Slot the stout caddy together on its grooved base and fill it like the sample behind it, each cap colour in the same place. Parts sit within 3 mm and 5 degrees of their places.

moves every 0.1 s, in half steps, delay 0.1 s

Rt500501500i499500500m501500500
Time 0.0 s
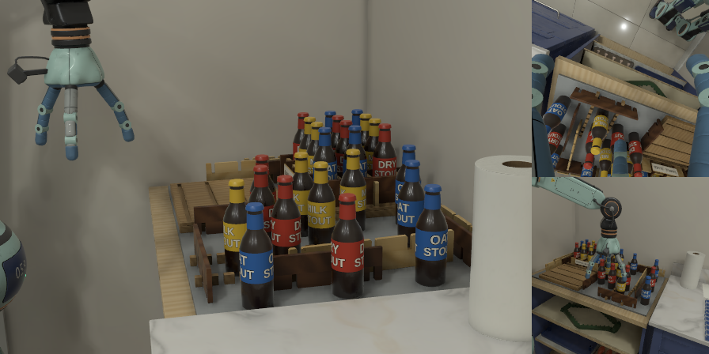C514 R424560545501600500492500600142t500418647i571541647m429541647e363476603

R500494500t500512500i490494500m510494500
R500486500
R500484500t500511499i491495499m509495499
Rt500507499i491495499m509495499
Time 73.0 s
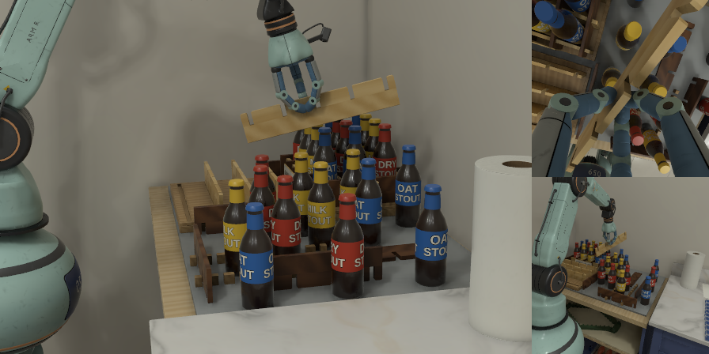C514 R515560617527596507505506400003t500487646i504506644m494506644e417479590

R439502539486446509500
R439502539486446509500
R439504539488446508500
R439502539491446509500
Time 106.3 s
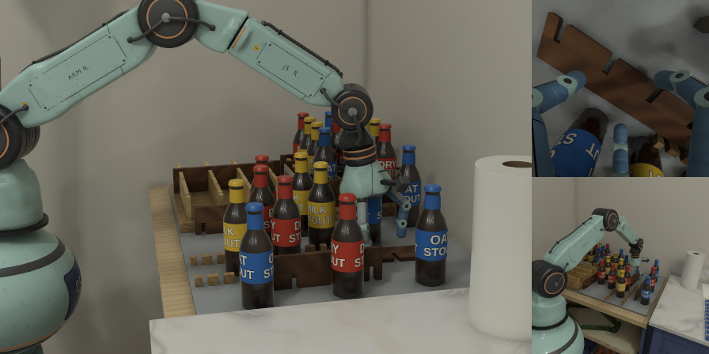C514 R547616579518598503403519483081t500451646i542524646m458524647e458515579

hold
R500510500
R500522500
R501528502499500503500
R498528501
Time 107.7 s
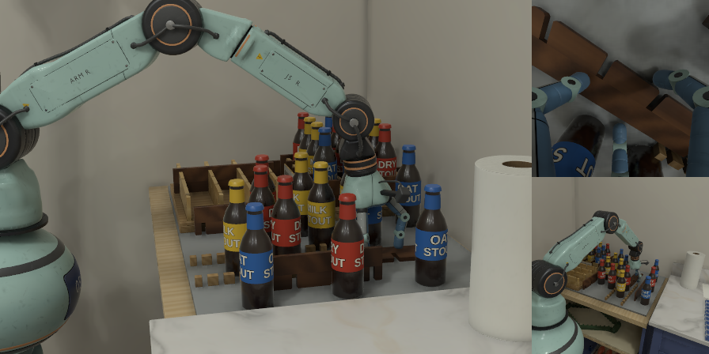C514 R546621580517598503403517483077t500455647i542523647m458523647e460518580

Rt500504500
Rt500501500i497500500m503500500
Rt500505499i491496499m509496499
Rt500509498i484493498m515492498
Rt500513497i479490496m521489496
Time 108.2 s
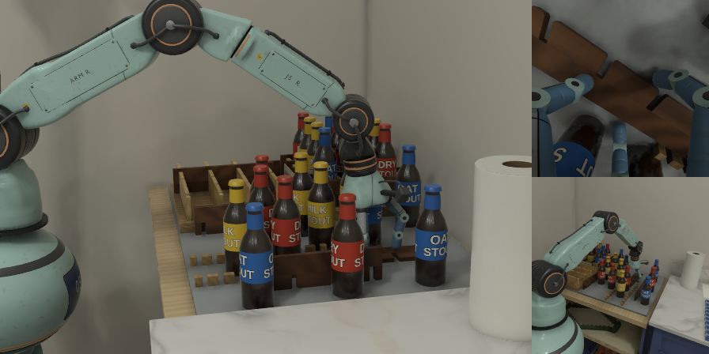C514 R546621580517598503403517483074t500460647i542523647m458523646e460518580

Rt500511497i483492496
Rt500493502i500501501m502501501
Ri500503501m501503501
hold
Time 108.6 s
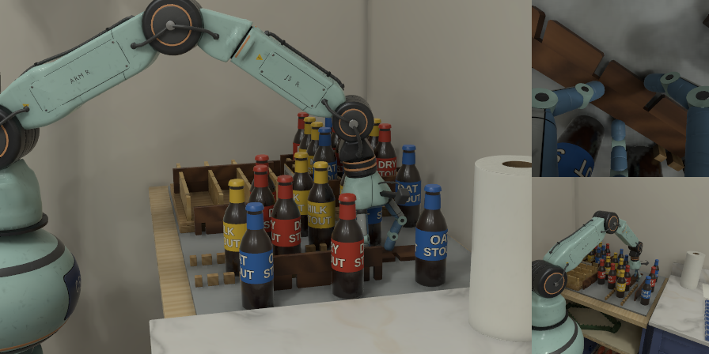C514 R546622580517598503403518483055t500471644i535517646m464517645e460518580

Ri499503501m502503501
Ri499503501
R502500499499500503500
R502490499498500510500i499503501m503502501
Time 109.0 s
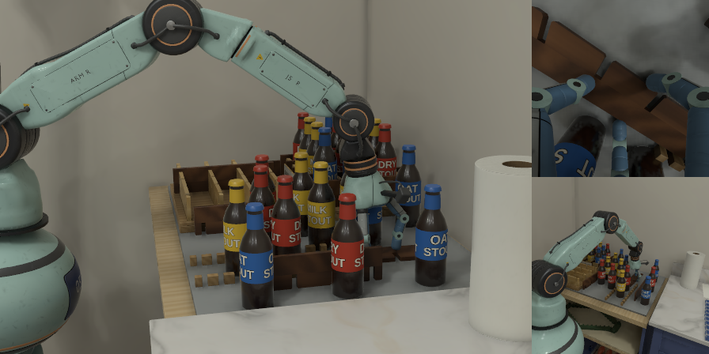C514 R547622580518598503403518483064t500461647i535519646m464519646e460518580

R505482497498498514500i498502501m504502501
R507480497499496516500i498500500
R508486488498488514500i500498500m500499500
R506492480497478508500i500498499m499498499
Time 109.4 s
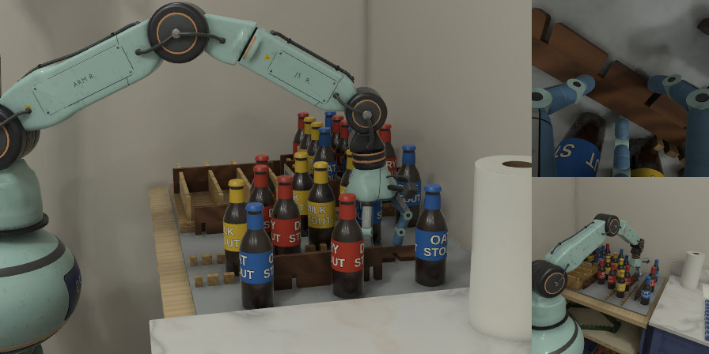C514 R547618579508600502402509481064t500461647i534522647m467522647e462522580

R506498475501474502500
R505502473501474497500
R504506480502482495500m499500500
R500508491503492492500
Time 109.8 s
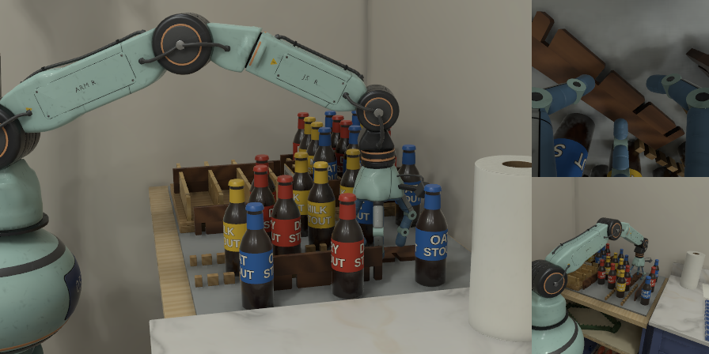C514 R549618574505600502407506464063t500461647i534520647m466520647e464526577

R496508497
R498502501501500497500
hold
hold
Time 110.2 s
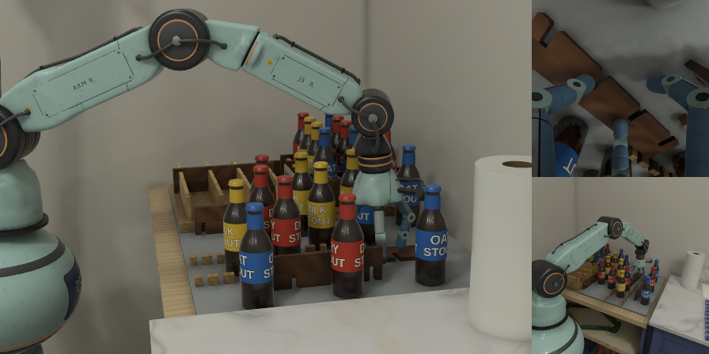C514 R549619573509600504408510461063t500461647i534520646m466520647e463524576

Rt500498500i502501500m498501500
Rt500491500i507504500m493504500
Ri507504500
hold
hold
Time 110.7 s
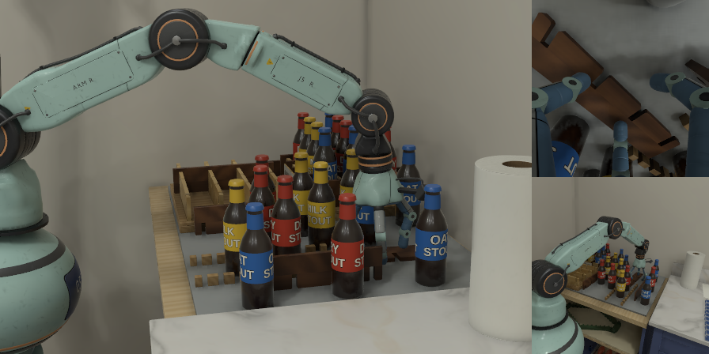C514 R549619573509600504408510461074t500454647i539523647m461523647e463524576

hold
hold
hold
R499486498t500509500i493496500m507496500
R497466499t500512500i490494500m510494500
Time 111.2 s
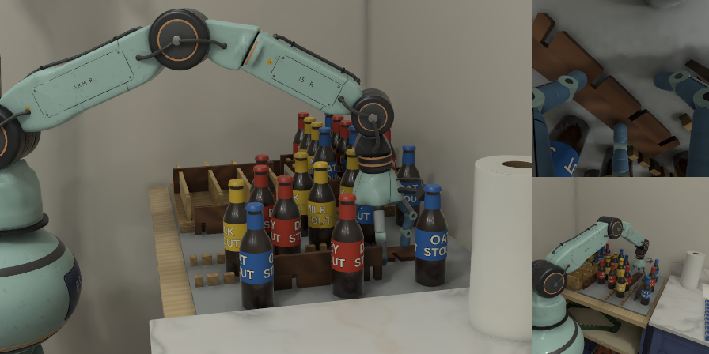C514 R549619573509600504408510461079t500452647i541524646m459524647e463524576

R495446498499494498500t500512500i490494500m510494500
R493436494497482499500t500513500i490494500m510494500
R489438492494458501500t500513500i490494500m511494500
R487448491491434500500t500506500i490494500m510494500
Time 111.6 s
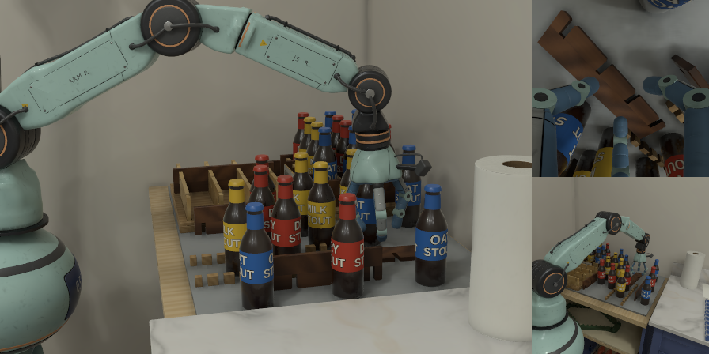C514 R548607572509599504413510452051t500468647i530517647m471517647e460518576

R487456491489422501500t500506500i496497500m505497500
R486462489489418501500i496497500m504498500
R484468490489418501500t500507498i495497498m506497498
R483472488489420501500t500501500i498499500m502499500
